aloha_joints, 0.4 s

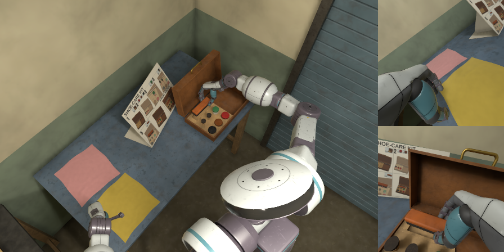R joints 47 60 -43 81 86 -48 3, 720 -452 108, -9 35 -93, 99 13 -4, 36, tips 21 28 153, 29 84 155, 6 85 154. L joints 8 70 -17 120 39 -53 41, 540 413 102, 1 0 -100, -100 4 -1, 50, tips 21 -23 153, 30 -93 155, 5 -93 155. Torso joints 553. Base. Camera -38 343 1608, 39 -34 -85, -66 -75 0
[0.139, 1.216, -0.305, 2.089, 0.678, -0.928, 0.716, 0.42, 0.021, -0.023, 0.153, 0.030, -0.093, 0.155, 0.005, -0.093, 0.155, 0.819, 1.054, -0.751, 1.407, 1.508, -0.844, 0.052, 0.30, 0.021, 0.028, 0.153, 0.029, 0.084, 0.155, 0.006, 0.085, 0.154, 0.553, 0.000, 0.000, 0.000]

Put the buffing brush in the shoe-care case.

[0.140, 1.215, -0.306, 2.089, 0.678, -0.929, 0.716, 0.42, 0.022, -0.023, 0.153, 0.030, -0.093, 0.155, 0.005, -0.093, 0.155, 0.803, 1.027, -0.741, 1.357, 1.545, -0.834, -0.013, 0.18, 0.023, 0.047, 0.149, 0.030, 0.071, 0.152, 0.006, 0.079, 0.152, 0.553, 0.000, 0.000, 0.000]
